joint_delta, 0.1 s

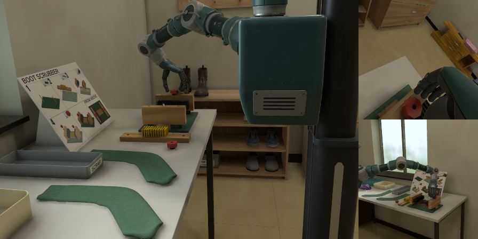R joints -65 132 4 41 125 -89 126, 437 -659 888, 1 0 -100, -91 -42 -1, 47, tips 15 16 124, 21 78 126, 4 78 125, -13 79 121, -28 81 110. Torso joints 604. Base. Camera 72 806 1176, 22 -94 -27, -97 -22 -5

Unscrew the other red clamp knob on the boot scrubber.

R581490466617424583466499t500500500i500499500m500499500r500500500l500500500 B500500500
